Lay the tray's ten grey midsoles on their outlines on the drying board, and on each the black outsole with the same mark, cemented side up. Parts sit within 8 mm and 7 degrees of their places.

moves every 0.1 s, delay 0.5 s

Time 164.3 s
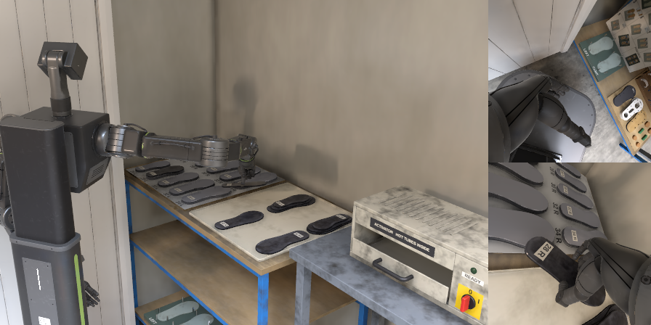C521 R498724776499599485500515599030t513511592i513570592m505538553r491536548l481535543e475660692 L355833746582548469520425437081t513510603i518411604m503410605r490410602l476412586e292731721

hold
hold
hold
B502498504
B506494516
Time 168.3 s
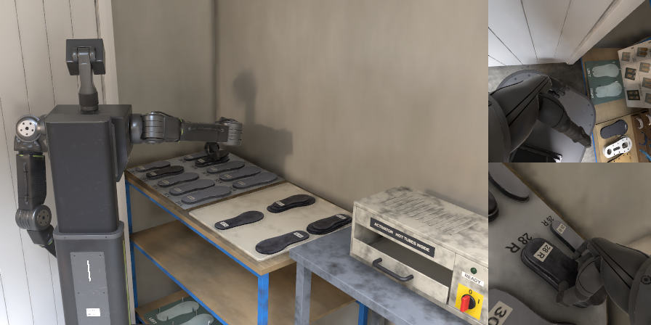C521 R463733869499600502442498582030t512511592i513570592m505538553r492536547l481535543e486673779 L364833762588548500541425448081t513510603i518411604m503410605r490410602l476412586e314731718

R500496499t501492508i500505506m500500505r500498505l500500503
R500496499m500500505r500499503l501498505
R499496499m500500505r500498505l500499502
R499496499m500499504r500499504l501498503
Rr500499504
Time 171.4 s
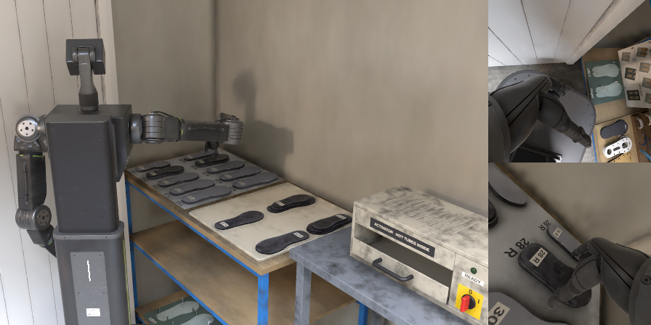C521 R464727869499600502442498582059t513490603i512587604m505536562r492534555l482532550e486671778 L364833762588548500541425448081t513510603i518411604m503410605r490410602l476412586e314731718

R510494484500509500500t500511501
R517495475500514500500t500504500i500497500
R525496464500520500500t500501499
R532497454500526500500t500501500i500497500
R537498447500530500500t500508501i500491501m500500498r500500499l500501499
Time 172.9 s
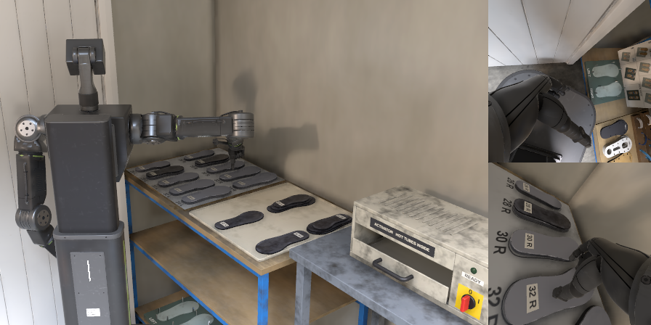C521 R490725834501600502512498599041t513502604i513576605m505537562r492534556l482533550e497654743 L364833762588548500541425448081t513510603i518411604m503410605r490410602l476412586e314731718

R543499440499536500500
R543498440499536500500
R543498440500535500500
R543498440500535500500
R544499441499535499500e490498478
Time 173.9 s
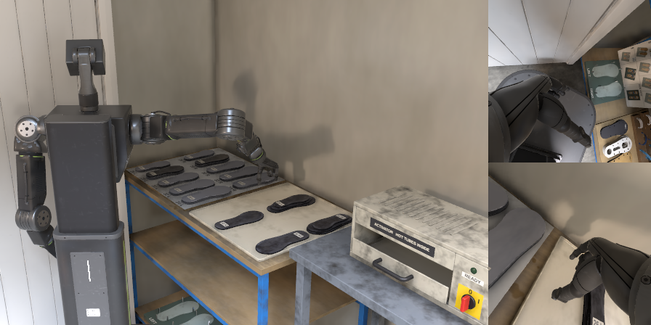C521 R525725786501600502589498546043t513501605i513577605m505537562r492534556l483533550e489643711 L364833762588548500541425448081t513510603i518411604m503410605r490410602l476412586e314731717

R544498441499535500500
R544498441499536499500e503507503
R544498441499536499500e505510506
R543498442499536499500
R543498442500535500500
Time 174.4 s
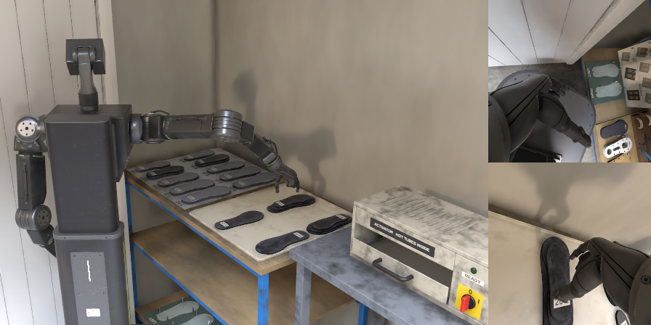C521 R543725761502600500600498499043t513501605i513577605m505537562r492534556l483533550e485642705 L364833762588548500541425448081t513510603i518411604m503410605r490410602l476412586e314731718

R540498446500533500500
R537498451500530500500
R529498461499524499500
R522498471499518499500
R514498482499512499500
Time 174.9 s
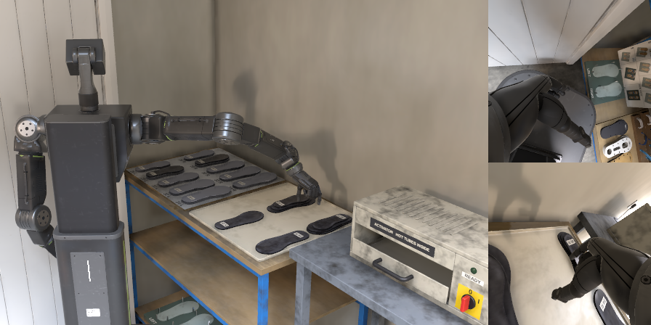C521 R559724740502600499590498456043t513501605i513577605m505537562r492534556l483533550e486645706 L364833762588548500541425448081t513510603i518411604m503410605r490410602l476412586e314731718

hold
hold
hold
hold
hold
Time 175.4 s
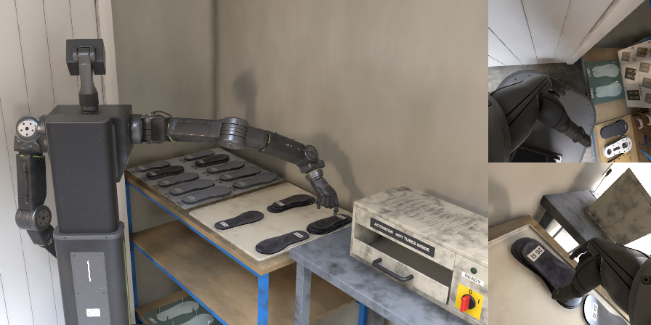C521 R574724720501600499565499424043t513501605i513577605m505537562r492534556l483533550e491651713 L364833762588548500541425448081t513510603i518411604m503410605r490410602l476412586e314731717

hold
hold
R498499502
hold
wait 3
Ri500501500
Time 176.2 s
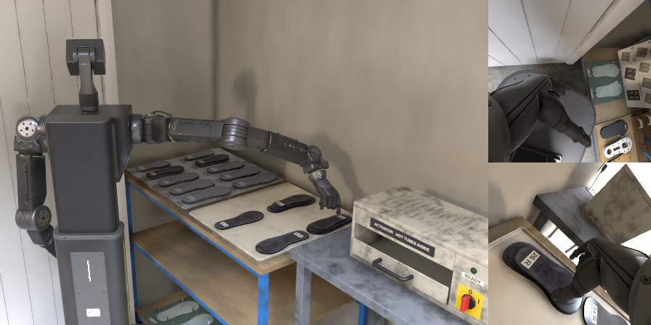C521 R575724718501600498562498422043t513501605i513577605m505537562r492534556l483533550e492653716 L364833762588548500541425448081t513510603i518411604m503410605r490410602l476412586e314731717

Rt500497500i500504500
Rt500493500i500508500
Rt500490499
Rt500492499i500507499
Rt500495499
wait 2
R499500501i500499500
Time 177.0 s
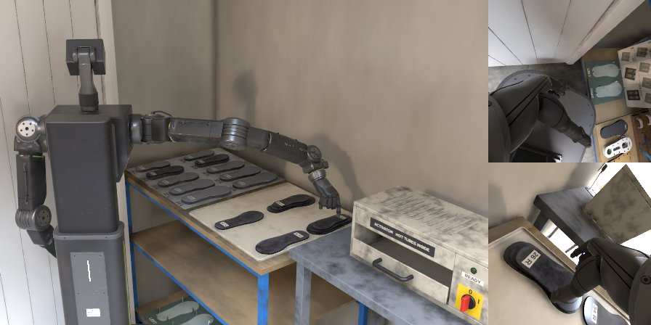C521 R575724719501600498562498422052t513496605i512584605m505537562r492534556l483533550e492652716 L364833762588548500541425448081t513510603i518411604m503410605r490410602l476412586e314731717

R501507502t500506501i500494500
R503514504t500509500i500489493
R504520506500501500500t500512495i500489490
R504520506t500510491i500497493
R503514505t500504494i500499495
Rt500503496i500500499
Rt500504500i500494498m500500499r500500499l500500499
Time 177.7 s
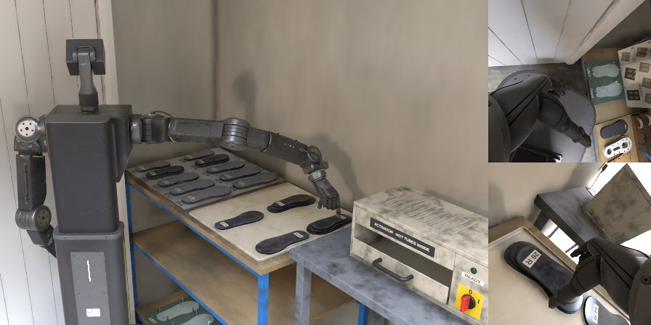C521 R575725719501600499562498422054t513493604i512581606m505537562r492534556l483533550e492653716 L364833762588548500541425448081t513510603i518411604m503410605r490410602l476412586e314731718

Rt500502498i500499500m500500501l499500500
Rt500502500i500498500m500500499l500500499
Rt500499498i500502500m500500501l500500501
Rr500500501
R498500500
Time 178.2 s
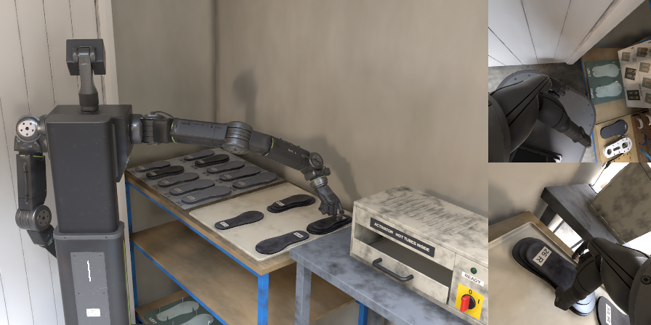C521 R577732721501600499561498421038t513505596i513573596m505537562r492534556l482533550e494658721 L364833762588548500541425448081t513510603i518411604m503410605r490410602l476412586e314731717

R498505500
R498510500
R499512501m500500499l500500499
R499511501t500502498i500498497
R499508500t500505496i500496496
R499505500i500496497
R498504500t501505498i501496499
R499503500t500501500i500499500r500500499
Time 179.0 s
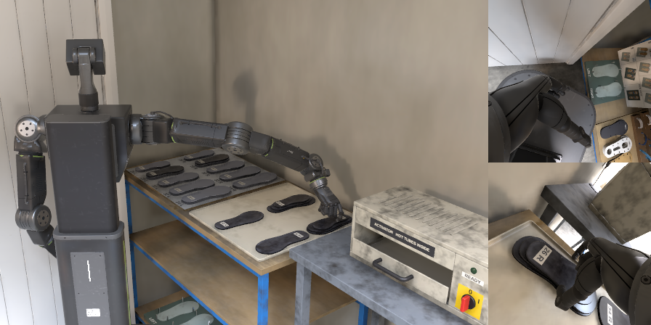C521 R577733720501600499561498421036t513506594i512572595m505537563r492534556l482533551e494659722 L364833762588548500541425448081t513510603i518411604m503410605r490410602l476412586e314731717

Rt500505500i501494499m500500498r500500498l501500499
Rt500509499i501490498m500500497r500500497l501500498
Rt500510499i501489498
Rt501512498i502488498m500500497r500500498l501500498
Rr500500498l500500498
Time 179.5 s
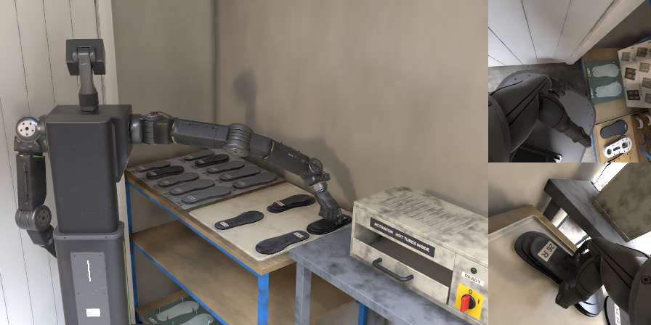C521 R577737721501600499561498421030t513510591i513569591m505537562r492534556l482533550e494661724 L364833762588548500541425448081t513510603i518411604m503410605r490410602l476412586e314731717

Rm500500497r500500498
Rt500511498r500500498l500500498
hold
Rm500500498r500500498l500501498
R498499501
R498498501
Rm500501498r500501498l500501499
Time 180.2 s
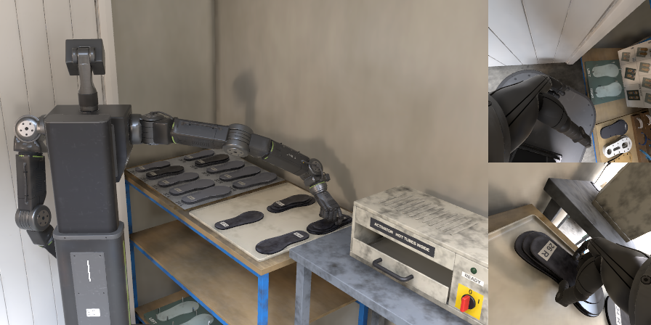C521 R577737720501600498561498421027t514512591i513567591m505537558r492534552l482533547e494661724 L364833762588548500541425448081t513510603i518411604m503410605r490410602l476412586e314731718

R499497500
hold
R499496500
R498495500i501487496r499501499
R498493500
R498491500
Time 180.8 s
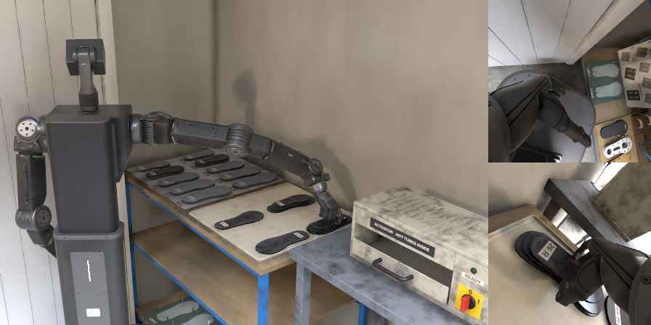C521 R577737721501600498561498421027t513513591i513568591m505537553r492534548l482534544e494661724 L364833762588548500541425448081t513510603i518411604m503410605r490410602l476412586e314731717

R499488500
R499483500
R496478503501498501500
R492471508503493503500
R484472519506486506500
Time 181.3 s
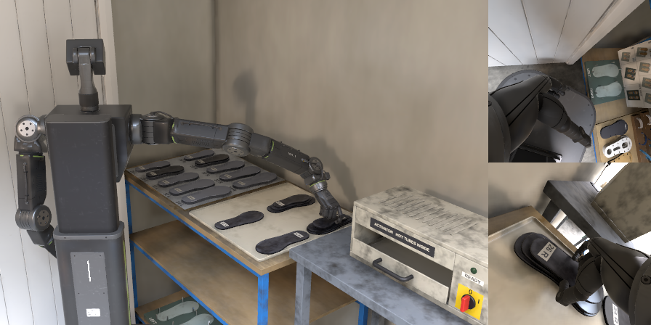C521 R577736721501600498561498421027t513513591i513567592m505538553r491535547l482535543e494660723 L364833762588548500541425448081t513510603i518411604m503410605r490410602l476412586e314731717

R474478533509477509500
R465487546510470511500
R459493555510466512500
R456496559508464512500
R454498561507463512500
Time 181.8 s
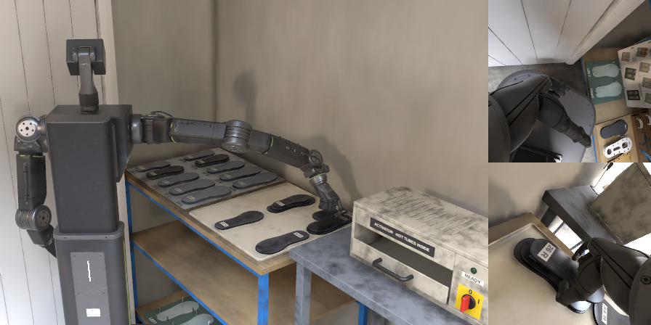C521 R575728722499600500564501423027t513513591i513567592m505538553r491535547l482535543e493656720 L364833762588548500541425448081t513510603i518411604m503410605r490410602l476412586e314731717

R453499561505463511500e497501493
R453500562503463509500e500503499
R453500562502463507500e502504503
R453500563501463506500
R452500563500463505500
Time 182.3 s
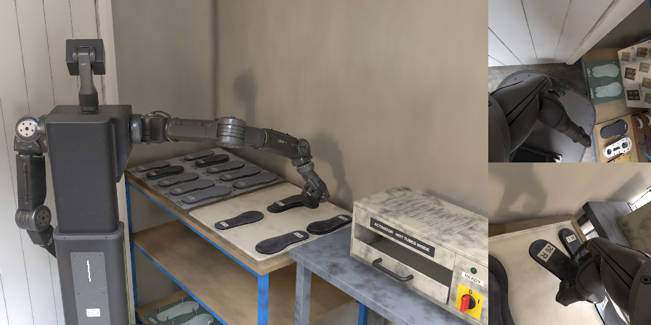C521 R561724741483598508588519456027t513513591i513567592m505538553r491535547l482535543e489649709 L364833762588548500541425448081t513510603i518411604m503410605r490410602l476412586e314731717

R451500563500463504500
R451500562500463503500
R451500563500463502500
R451499563500463501500
R451499563500463501500e511510530
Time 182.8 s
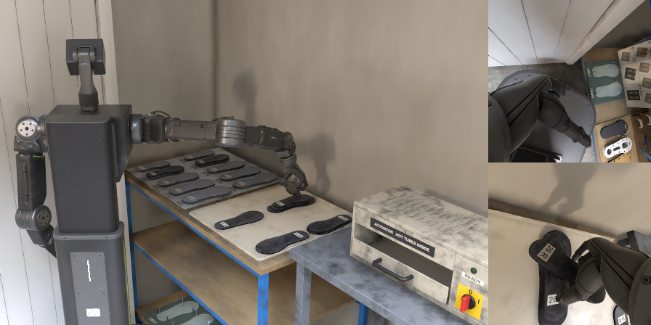C521 R543724765471596498595529505027t513513591i513567592m505538553r491535547l482535543e488649708 L364833762588548500541425448081t513510603i518411604m503410605r490410602l476412586e314731718

R451499562501463501500
R451499561501464501500
R451500560501464500500
R451500560501464499500
R451499560502464499500
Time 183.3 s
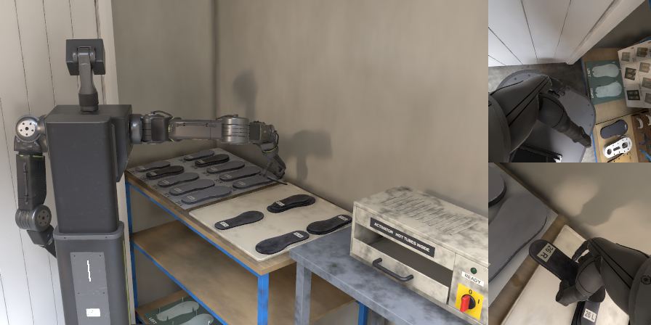C521 R524724789473595482580532550027t513513591i513567592m505538553r491535547l482535543e492650717 L364833762588548500541425448081t513510603i518411604m503410605r490410602l476412586e314731718

R450499560503464499500
R450499560505464499500
R451499559506463499500
R451499558508463500500
R451498558510463501500
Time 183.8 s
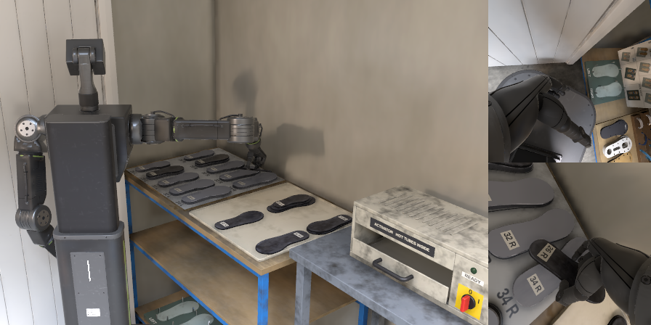C521 R506724814485595472546532583027t513513591i513567592m505538553r491535547l482535543e496654732 L364833762588548500541425448081t513510603i518411604m503410605r490410602l476412586e314731718

R452499557512464502500
R453499557514464503500e488508546
R456499554515466504500
R460498549515470506500
R468498540514475506500
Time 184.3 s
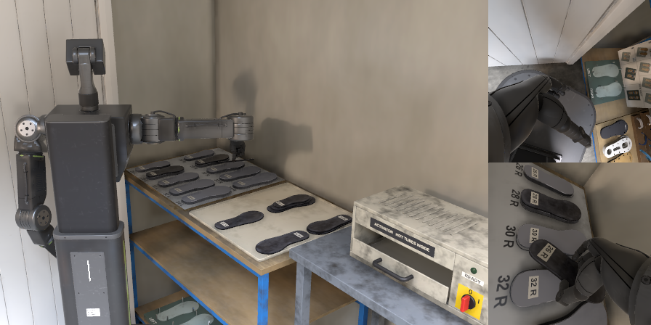C521 R487724838500597474499526597027t513513591i513567592m505538553r491535547l482535543e496659752 L364833762588548500541425448081t513510603i518411604m503410605r490410602l476412586e314731718

R476499530511481506500
R484499519508488504500
hold
R496499503
hold
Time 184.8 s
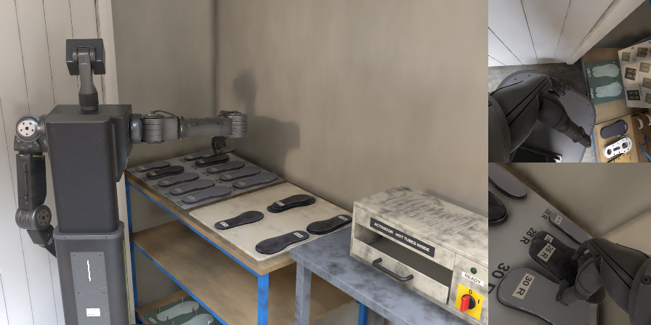C521 R470724860503600493453508588027t513513591i513567592m505538553r491535547l482535543e491663771 L364833762588548500541425448081t513510603i518411604m503410605r490410602l476412586e314731718

R499499500501500500500
hold
hold
R494499506
R488499513500499500500
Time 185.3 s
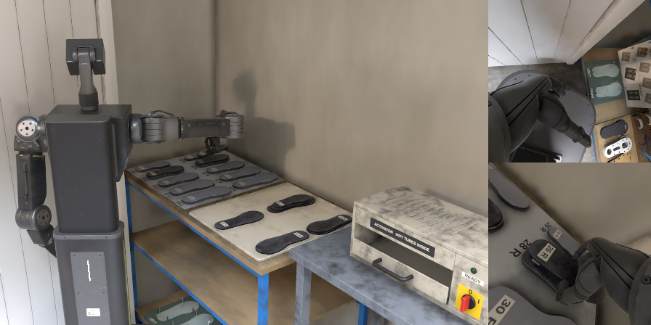C521 R464724867499600501441498581027t513513591i513567592m505538553r491535547l482535543e488665777 L364833762588548500541425448081t513510603i518411604m503410605r490410602l476412586e314731718

R480500523
R474500530500498500500
R469501536
R466502539
R469508535500499499500
R474514529501498499500
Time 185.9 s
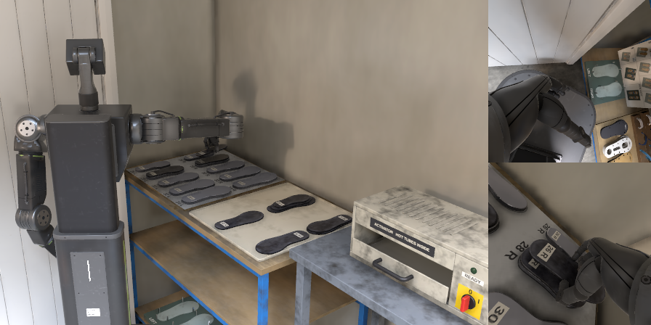C521 R462724870499600502441498581027t513513591i513567592m505538553r491535547l482535543e487666779 L364833762588548500541425448081t513510603i518411604m503410605r490410602l476412586e314731718

R483518518
R491519509501499500500
R497517503
R499515500t500507499i501490497r500501500
R499510499t500503500i500497499
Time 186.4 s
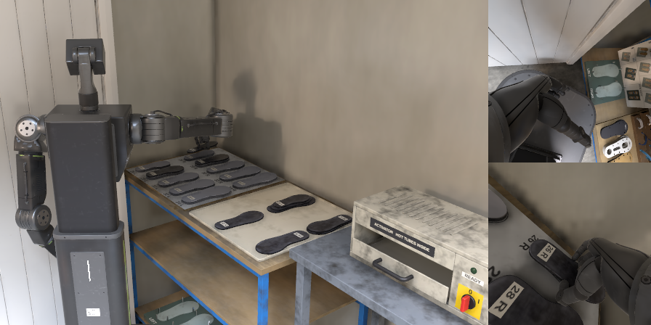C521 R452725883498600501440498580027t513513591i513567592m505538553r491535547l482535543e477669793 L364833762588548500541425448081t513510603i518411604m503410605r490410602l476412586e314731718

R499507499t500499500i500501500r500499500
R499502499t499499500r500499500
Rt499498500i500502500
R499498499t500497501i500502502
R499497499t501494505i500506506m500500501r500500501l500500501
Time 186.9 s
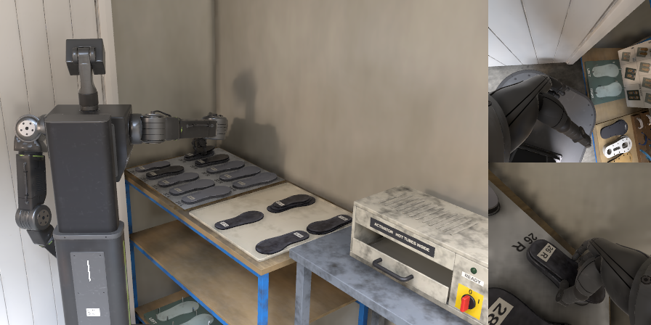C521 R448733888498600501438498579027t513513591i513567592m505538553r491536547l482535543e470673798 L364833762588548500541425448081t513510603i518411604m503410605r490410602l476412586e314731718

R499496499t500493506i500506506m500499505l500499503
Rt500495505i500504504m500498506r500499505l500499502
R499496499m500499506r500499504l501499504
Rm500500505
Rr500500502l501499503
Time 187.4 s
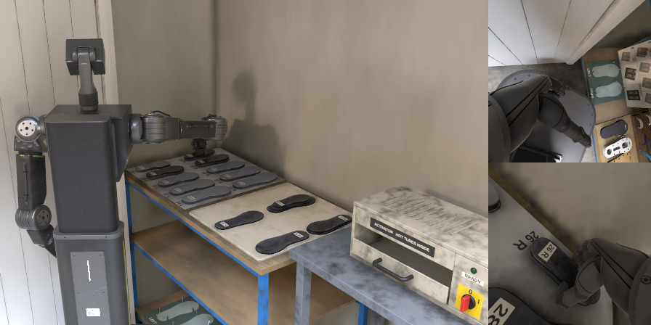C521 R448735888499600502438498579032t513509592i513571593m505538553r491535547l482535543e470674799 L364833762588548500541425448081t513510603i518411604m503410605r490410602l476412586e314731718

hold
Rr500500502
Rr500500502l500500501
hold
Rr500500501
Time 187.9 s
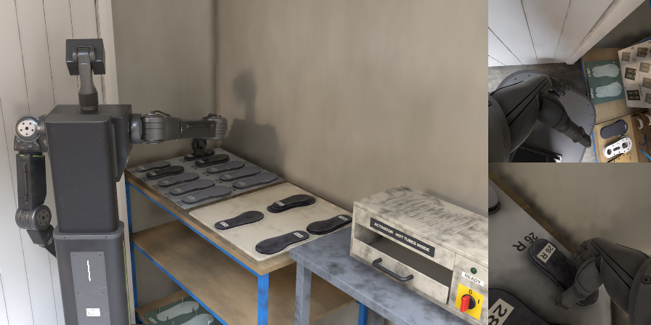C521 R448734888499600502438498579040t513503598i513576598m505536561r491534552l482533548e470674798 L364833762588548500541425448081t513510603i518411604m503410605r490410602l476412586e314731718

hold
hold
R499498497e502496499
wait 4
R499499499
hold
R499497499
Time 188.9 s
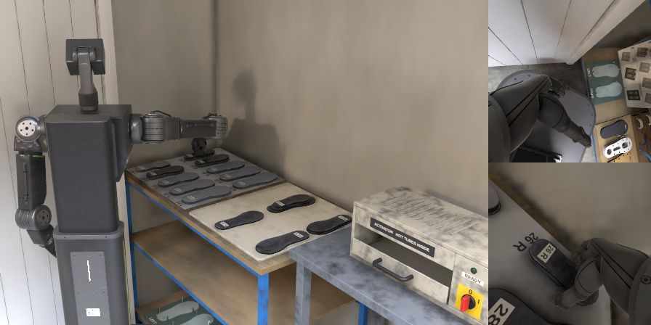C521 R448733888499600502438498579040t513503598i513576598m505536562r492534555l482533550e471673798 L364833762588548500541425448081t513510603i518411604m503410605r490410602l476412586e314731718

R499493499
R500488499
R500485499
R500485499
R499490498
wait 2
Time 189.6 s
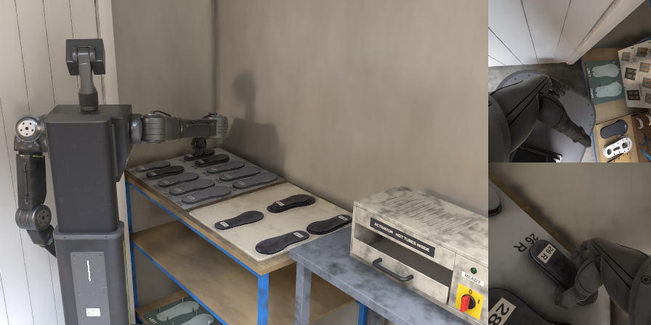C521 R448732888499600502438498579040t513503598i513576598m505536562r492534555l482533550e471673798 L364833762588548500541425448081t513510603i518411604m503410605r490410602l476412586e314731717

hold
hold
Rt500498501i500502502
Rt500494504i500506505
Rt501490506i500509506
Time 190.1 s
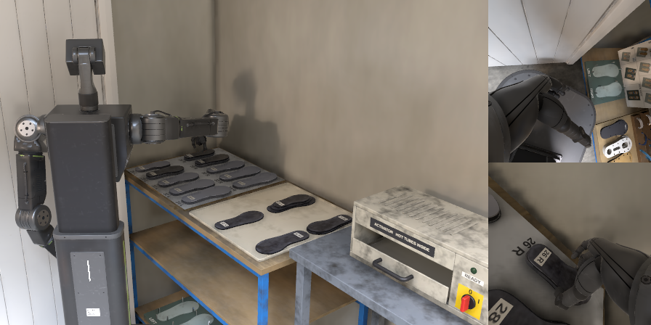C521 R448728887499600502438498579041t513503598i513576599m505536562r492534555l482533550e472671798 L364833762588548500541425448081t513510603i518411604m503410605r490410602l476412586e314731717

Rt500489504i500509503
Ri500505500
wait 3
R501495497t500502501i500497501
R504491493t500507501i500495500
R511490484t500511501
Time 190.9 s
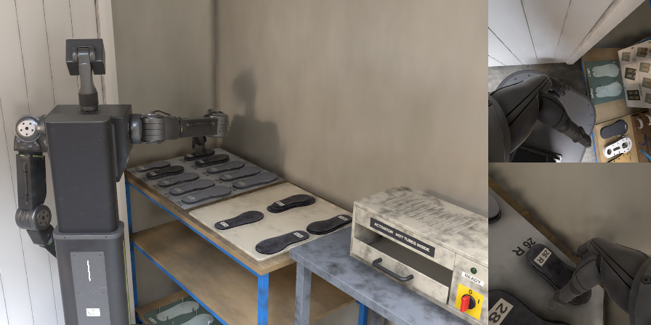C521 R448728887499600502438498579059t513490603i512587604m505536562r492534555l482533550e472671798 L364833762588548500541425448081t513510603i518411604m503410605r490410602l476412586e314731717

R519492473500500499500i500497500
R528495462501501499500t500502500i500498500
R534497453t500501500i501491501
R539498447501501499500t499500499i500498500
R541498444t500502500i500498500
R542498443500500499500t500510500i500492500m500500498r500500498l500500499
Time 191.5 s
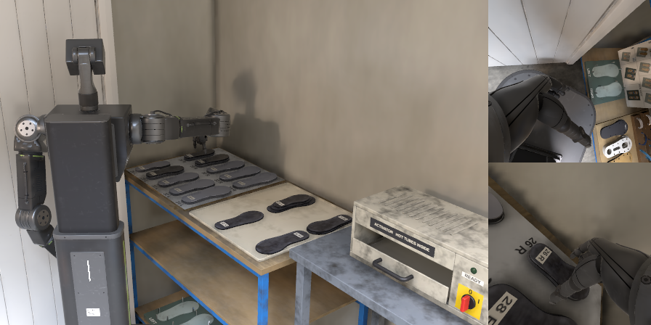C521 R450726885499600502438498579047t513499606i512581605m505536562r492534555l482533550e474670796 L364833762588548500541425448081t513510603i518411604m503410605r490410602l476412586e314731717

R543498442500500499500t500499500i500501500m500500501r500500501l500500501
R543498442500500498500t500498499m500500501r500500501l500500501
R543498441500501499500
R543498441500501499500
R543498442500501499500
